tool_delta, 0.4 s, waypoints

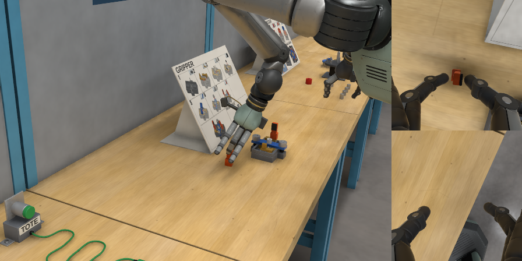R 537 475 1575, -1 92 38, 100 0 2, 82, tips 0 -51 145, 23 101 131, 0 49 147, -23 103 129. L 128 561 1267, -39 92 5, 31 8 95, 23, tips 0 21 145, 23 -100 131, 0 -20 146, -23 -98 133. Base. Camera 619, 1 37 93, 100 -4 0

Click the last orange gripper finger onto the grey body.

R500500500500500500501t500500500i500502498m500500500r500500500 L497501506500500500502t500501500i500497497m500499500r500496496 B500500500
